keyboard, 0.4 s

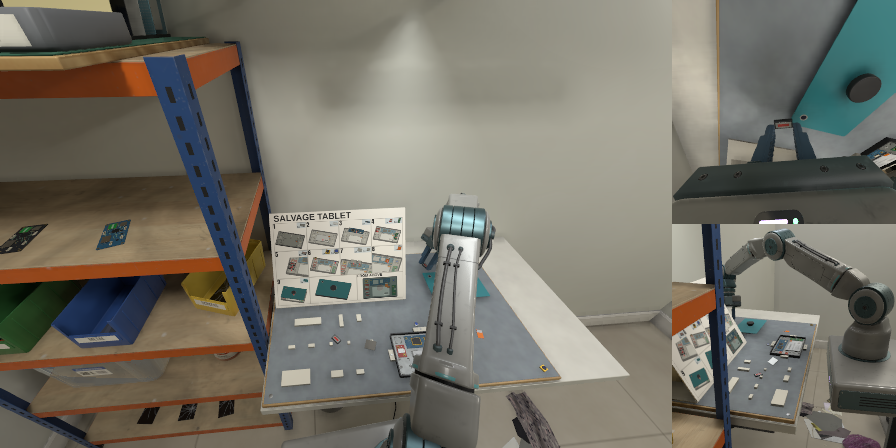R 319 673 649, -32 93 -18, 50 0 -87, 25. Base. Camera 732, 0 61 79, 100 0 0

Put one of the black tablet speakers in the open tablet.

> a14 s88 i1 q12 j1 x3
